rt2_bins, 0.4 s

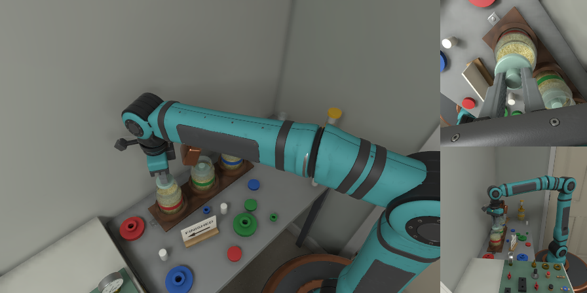R 633 157 974, 0 0 -100, 82 -58 0, 20. Camera 194 389 1595, 46 -50 -73, -75 -67 -2

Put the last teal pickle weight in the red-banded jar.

0 129 128 125 128 128 128 224
